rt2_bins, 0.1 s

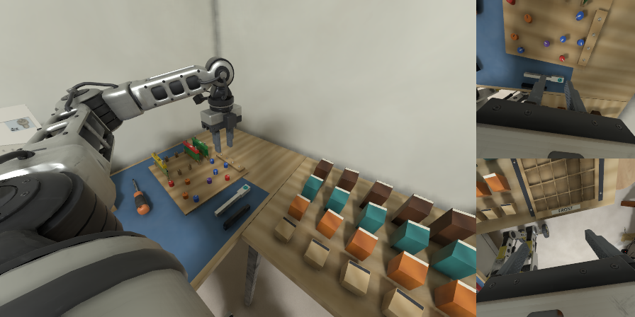R 295 -406 248, 0 0 -100, 0 -100 0, 110. L 405 366 183, 0 -1 -100, 99 -12 0, 37. Base. Head 40 37. Camera 106 56 457, 61 51 -61, 64 -77 0

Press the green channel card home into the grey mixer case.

0 128 128 128 128 128 128 0 134 149 123 128 128 128 169 128 128 128 128 128
